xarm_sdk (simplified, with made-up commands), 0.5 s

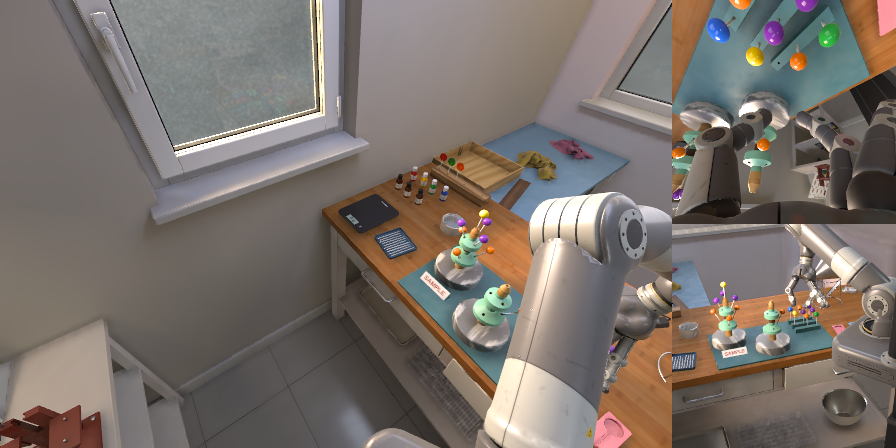R 554 -215 168, -7 38 -92, -98 -18 0, 32, tips 0 -29 176, 30 122 160, 0 27 178, -30 125 157. Base. Camera 15 189 872, 66 28 -70, 39 -92 0
arm.set_servo_cartesian([553.5, -214.7, 167.7, 179.9, 22.6, -79.7])
arm.set_gripper_position(178)
arm.move_thumb(0.0, -28.5, 175.8)
arm.move_index(30.3, 121.7, 159.7)
arm.move_middle(0.0, 26.7, 178.1)
arm.move_ring(-30.3, 124.8, 157.0)
base.move(0.0, 0.0, 0.0)

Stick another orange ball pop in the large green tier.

arm.set_servo_cartesian([542.6, -261.2, 136.9, 177.2, 16.2, -76.4])
arm.set_gripper_position(177)
arm.move_thumb(0.0, -28.2, 175.9)
arm.move_index(30.3, 125.3, 156.2)
arm.move_middle(0.0, 27.2, 178.2)
arm.move_ring(-30.3, 124.7, 157.2)
